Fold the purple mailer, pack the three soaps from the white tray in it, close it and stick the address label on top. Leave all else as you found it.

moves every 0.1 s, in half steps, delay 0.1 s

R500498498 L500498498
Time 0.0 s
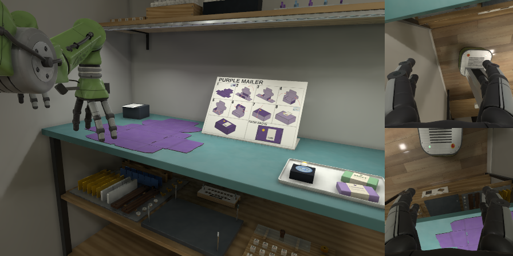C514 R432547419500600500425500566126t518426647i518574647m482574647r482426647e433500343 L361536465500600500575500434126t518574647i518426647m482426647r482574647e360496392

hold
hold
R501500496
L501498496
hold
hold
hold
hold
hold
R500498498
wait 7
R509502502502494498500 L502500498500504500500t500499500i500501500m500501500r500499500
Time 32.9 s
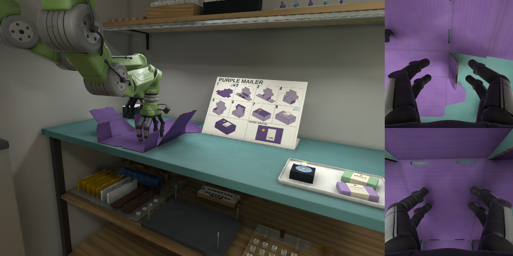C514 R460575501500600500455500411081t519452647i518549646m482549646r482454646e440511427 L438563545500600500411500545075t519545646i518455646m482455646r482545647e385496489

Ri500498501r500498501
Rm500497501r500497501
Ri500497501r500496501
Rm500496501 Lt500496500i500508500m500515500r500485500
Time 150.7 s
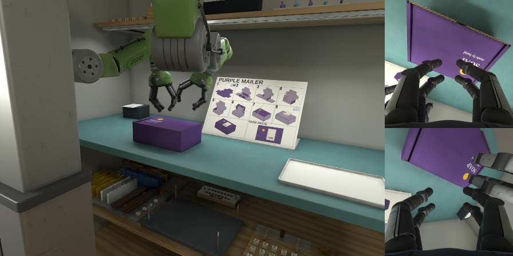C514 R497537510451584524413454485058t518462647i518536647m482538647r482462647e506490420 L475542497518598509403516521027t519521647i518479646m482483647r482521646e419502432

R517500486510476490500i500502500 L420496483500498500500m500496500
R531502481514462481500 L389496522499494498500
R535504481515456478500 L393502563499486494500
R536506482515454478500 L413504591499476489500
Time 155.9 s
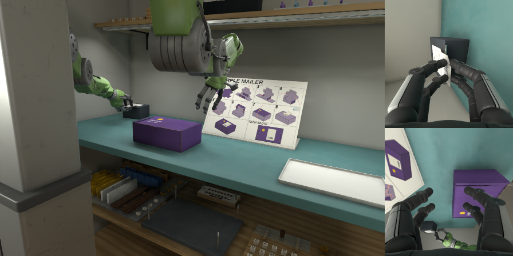C514 R517540499470594518450501413060t518462647i518538647m482538647r482462647e510494415 L411559593530550581483587453001t519507647i518490647m482492648r482509647e399508467

L499490494498500501500i500499500r500495500
L498478488495500503500t500492497i500509496m500511495r500492496
L496466484490502503500t500480490i500527486m500528484r500476486
L497454481489502504500t500471482i500539473m500541470r500463472
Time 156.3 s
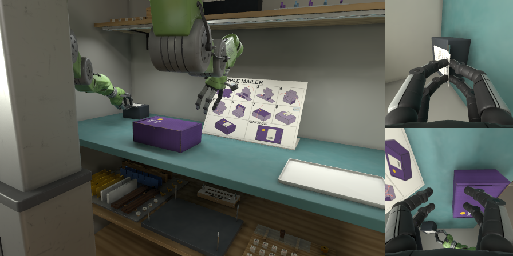C514 R517541499470594518450501413060t518462647i518538647m482538647r482462647e510494415 L411556592530553579482585450000t519505646i518492646m482493646r482506646e399507467

L516444471485502506500t500470479i500541468m500542466r500461468
L548440446481502511500t500471480i500541469m500541468
L570436427477502513500t500472480r500461469
L576436419477502513500
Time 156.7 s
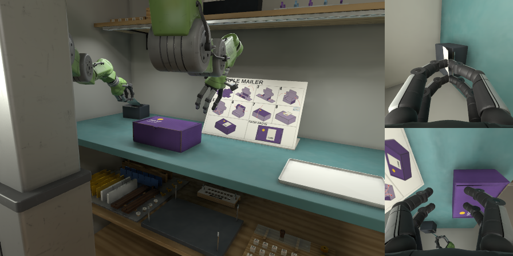C514 R517540499470594518450501413060t518462647i518538647m482538647r482462647e510494415 L417545583527564572476577441000t519503645i518493645m482496645r482505645e402504462

L574438414477504513500
L571444409477504513500
L569454405477504513500
L567464402476504511500
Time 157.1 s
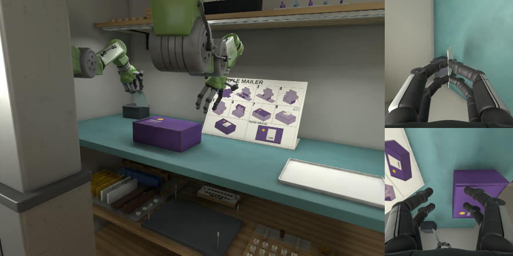C514 R517540499470594518450501413060t518462647i518538647m482538647r482462647e510494416 L434532562521579558467562428000t519503645i518493645m482496645r482505645e410499450

L567474397480504509500
L566484393482506508500
Re501498502 L566492391483506507500e514504456
L566496391487504505500
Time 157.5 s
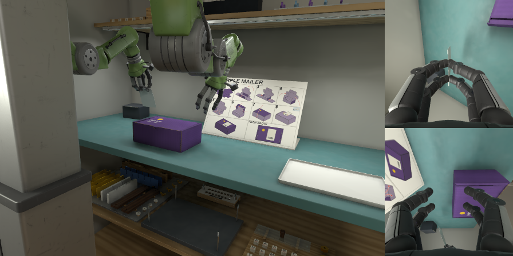C514 R517541499470594518450501413060t518462647i518538647m482538647r482462647e510494416 L446528542517586548462551423000t519503645i518493645m482496645r482505645e413497442

L567500390491504500500
L567500390496506497500
L568502392502506495500
L572502394510506490500
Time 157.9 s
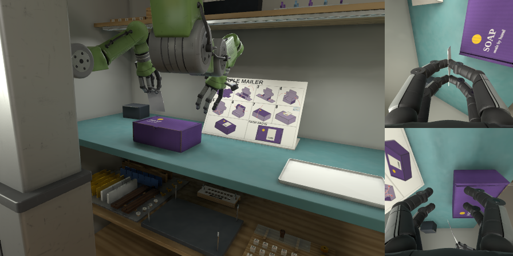C514 R517540499470594518450501413060t518462647i518538647m482538647r482462647e510494416 L462528516519587545460549423000t519503645i518493645m482496645r482505645e412500425

L578502402521506484500
L581506410531508478500
L564514417538508474500
L533526418542508472500t500473481i500541468m500540469
